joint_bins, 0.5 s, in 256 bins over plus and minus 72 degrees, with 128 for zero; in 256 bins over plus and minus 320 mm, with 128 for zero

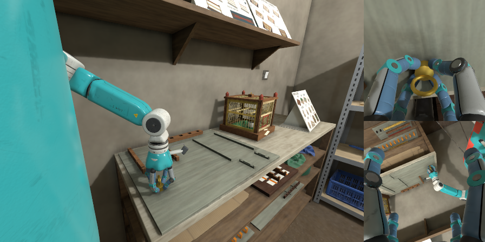R joints 62 63 -20 109 124 -97 -48, 368 -202 435, -15 62 -77, -39 68 62, 126, tips 0 -73 123, 72 0 123, 0 72 123, -72 0 123. L joints 18 83 -51 117 -113 63 -14, 295 437 25, -1 0 -100, 56 -83 0, 22, tips 0 17 122, 17 0 123, 0 -19 123, -18 0 123. Torso joints 512. Base. Head 55 16. Camera 130 77 353, 55 79 -28, 82 -57 0

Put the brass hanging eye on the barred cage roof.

128 128 128 128 128 128 128 255 128 128 128 128 128 128 128 128 128 128 128 128 130 136 132 135 136 132 131 13 128 129 128 129 128 129 128 127 128 127 128 128 128 128 128 128 128 128
